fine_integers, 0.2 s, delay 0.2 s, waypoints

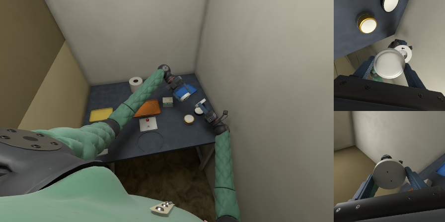R 784 116 193, 35 84 42, 79 -2 -62, 77. L 789 232 210, -25 -84 -49, 47 -55 69, 74. Camera 133 38 870, 57 28 -77, 44 -90 0
78375,11586,19254,-11766,-2545,-10741,7705,78932,23163,21001,20961,3858,-5766,7379

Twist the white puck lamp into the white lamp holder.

78390,11318,19224,-11790,-2553,-10780,6300,79040,22837,20991,21036,3859,-5737,5993
